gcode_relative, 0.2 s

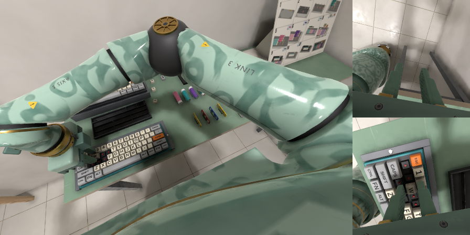R 367 179 45, 0 0 -100, 100 0 0, 22. L 340 452 121, 0 0 -100, 100 1 0, 30. Base. Head -24 60. Camera 178 -26 440, 46 -20 -87, -40 -92 0

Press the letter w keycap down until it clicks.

T1 G91 G1 X0.0 Y-2.7 Z3.0 A0.0 B0.0 C0.0 S0.1
